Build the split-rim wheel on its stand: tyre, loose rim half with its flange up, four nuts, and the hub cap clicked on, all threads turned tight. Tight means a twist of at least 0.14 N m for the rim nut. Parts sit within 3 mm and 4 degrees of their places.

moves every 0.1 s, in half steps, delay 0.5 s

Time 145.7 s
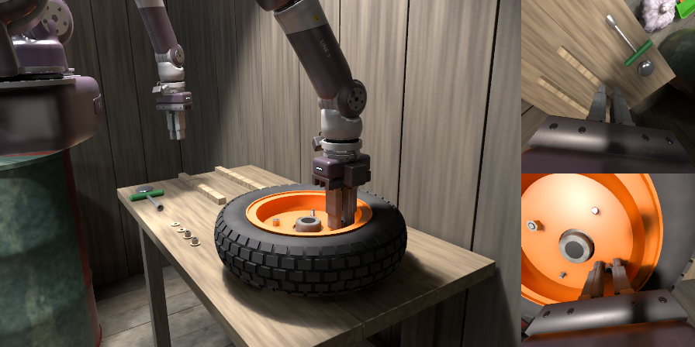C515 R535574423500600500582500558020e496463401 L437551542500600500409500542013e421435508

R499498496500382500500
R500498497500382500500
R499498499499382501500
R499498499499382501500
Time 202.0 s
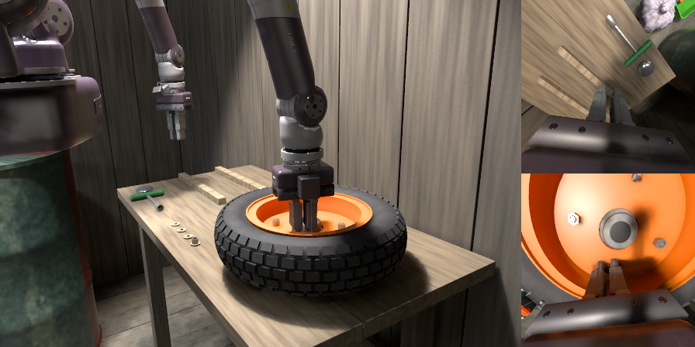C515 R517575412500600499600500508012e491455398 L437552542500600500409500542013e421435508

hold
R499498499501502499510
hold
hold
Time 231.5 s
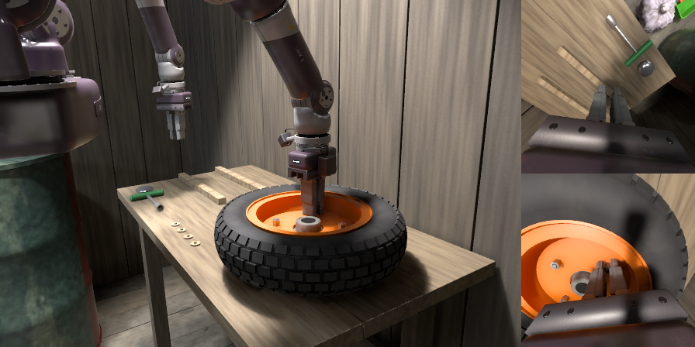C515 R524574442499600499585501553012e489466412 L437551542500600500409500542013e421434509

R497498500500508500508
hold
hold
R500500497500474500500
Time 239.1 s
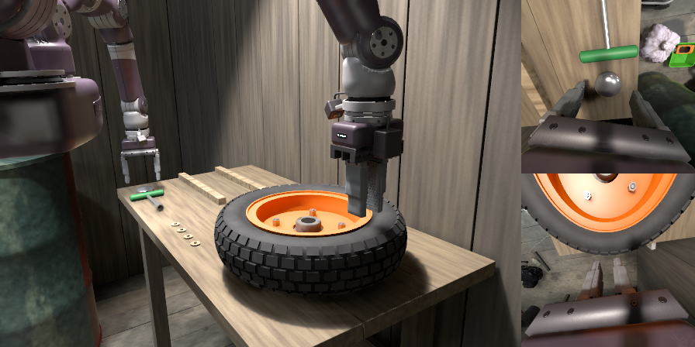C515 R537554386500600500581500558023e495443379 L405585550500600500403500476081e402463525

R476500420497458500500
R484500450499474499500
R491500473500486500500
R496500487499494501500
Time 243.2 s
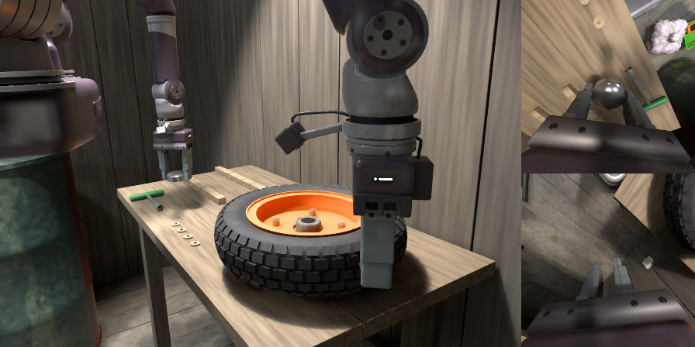C515 R529554344500600500521500598023e491439351 L445572507500600500405500531054e441445498

L584468402499534499500
L587472402499536499500
L588480404497536500500
L587488402497534500500
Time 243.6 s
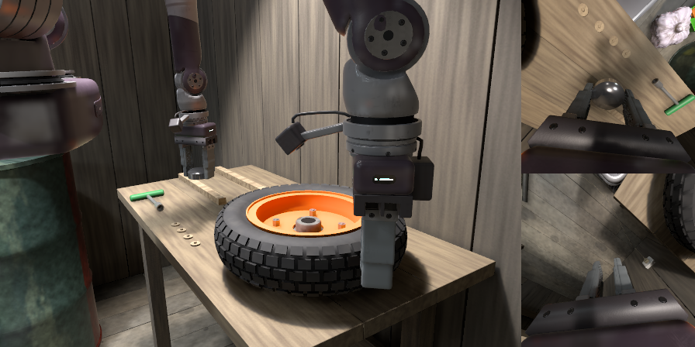C515 R529554344500600500521500598023e491439351 L464565487499600501416499554054e452439477

L588494401497534500500
L588496401499534499500
L588498401497534497500
L587500402497534497500
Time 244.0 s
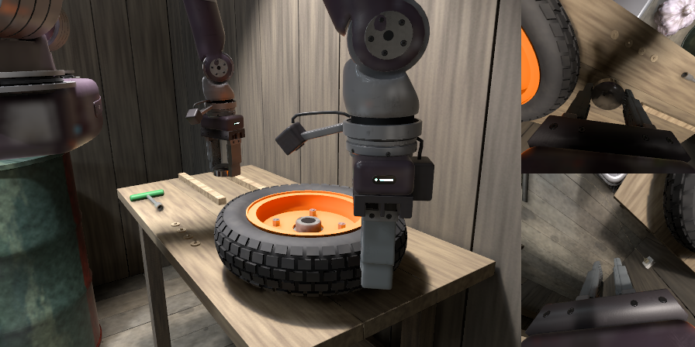C515 R529554344500600500521500598023e491439351 L482559467499600502432498574054e458437460

L579506412499532499500
L567516425499528499500
L545530448499518499500
L524542473497510497500
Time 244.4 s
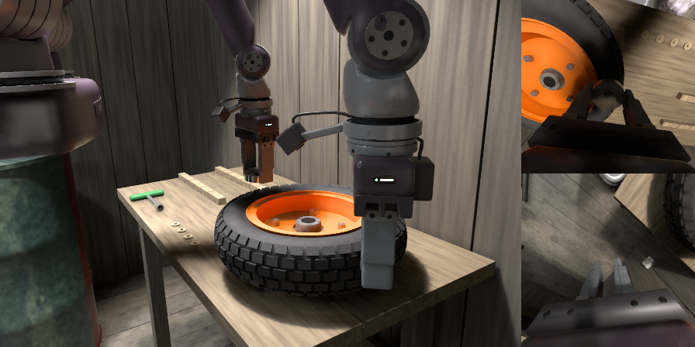C515 R529554344500600500521500598023e491439351 L502558446499600502453498588054e464444446

L508538490
L501526499
L499512501
L497506500
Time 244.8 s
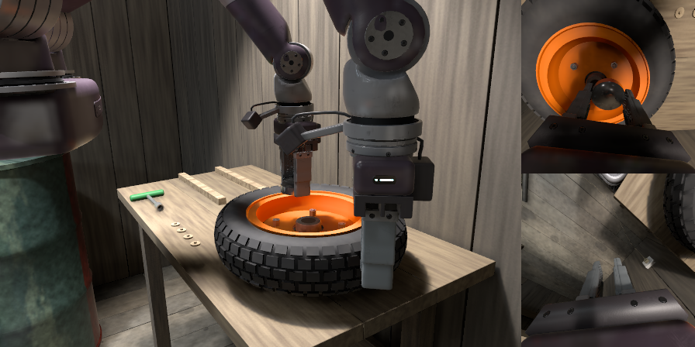C515 R529554344500600500521500598023e491439352 L517560430499600501471498596054e468454438

hold
hold
hold
hold
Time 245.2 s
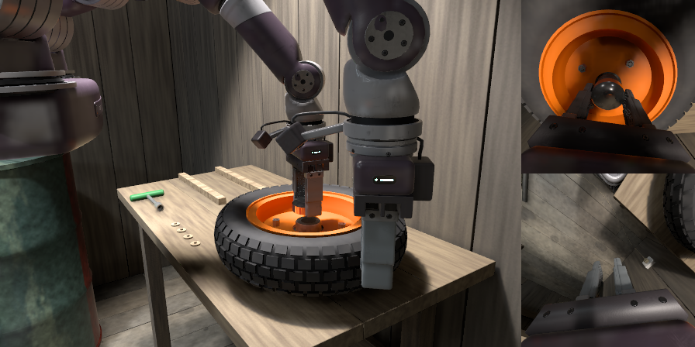C515 R529554344500600500521500598023e491439352 L520568427500600500475500597054e470463436

hold
L497498503
L497498506
hold
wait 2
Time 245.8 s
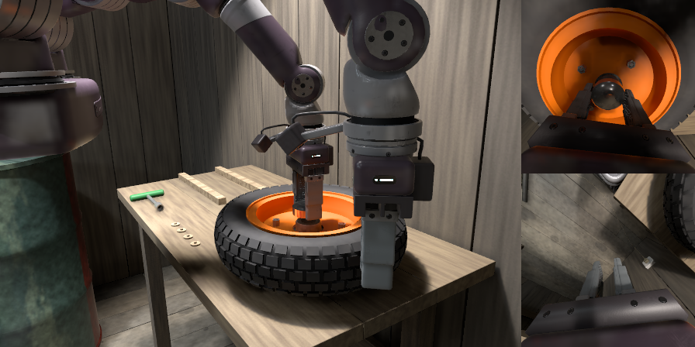C515 R529554344500600500521500598023e491439352 L520568427500600500475500597054e470463436

L496502501
L497508503
L498514504
L498518504
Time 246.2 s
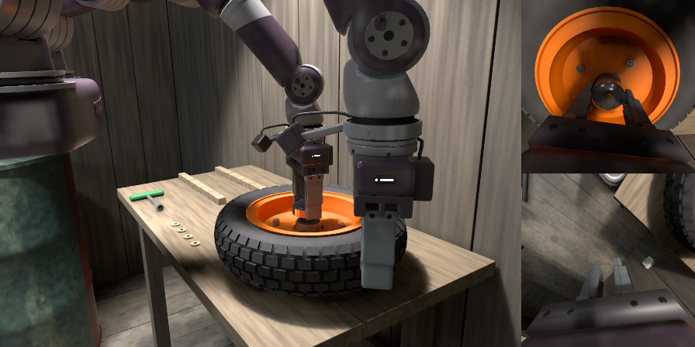C515 R529554344500600500521500598023e491439352 L520568427500600500475500597054e470463436

L499518501500500500500
L497516500
L497514500
L496512501
hold
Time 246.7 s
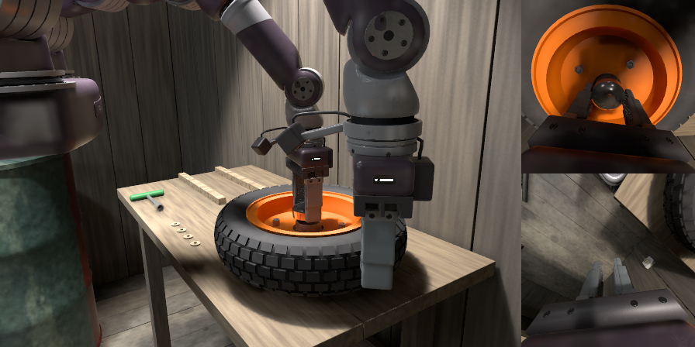C515 R529554344500600500521500598023e491439352 L520571428500600500475500597054e470466437

hold
hold
L496500504501500501512
hold
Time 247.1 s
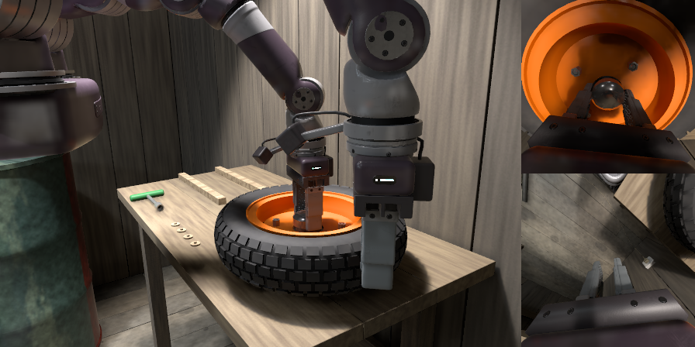C515 R529554343500600500521500598023e491439351 L520574427500600500475500597054e471469436

hold
hold
L497488500
L499474499
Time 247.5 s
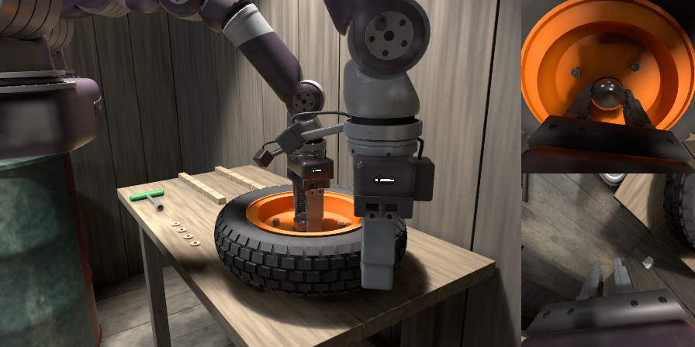C515 R529554344500600500521500598023e491439352 L521575427500600500475500597054e471469436

L499466499
L497468500
L497478500
hold
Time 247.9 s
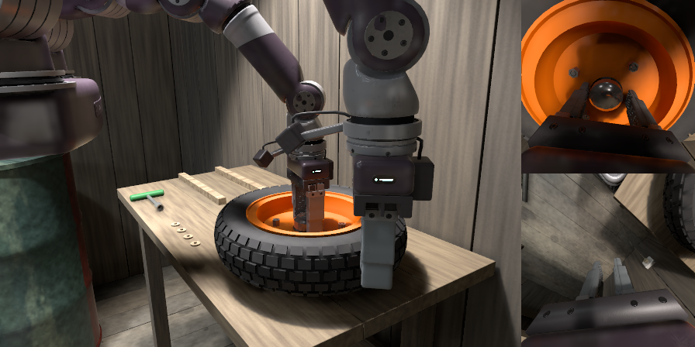C515 R529554344500600500521500598023e491439352 L520574428500600501475499597066e471469436

L499496501
hold
L497498503499500499460
L496498501499500499460
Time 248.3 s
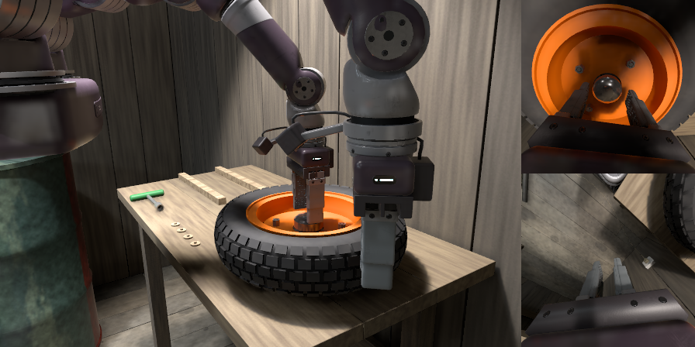C515 R529554344500600500521500598023e491439352 L520569427500600501475499597066e470465436

L497498500500500500466
hold
hold
hold
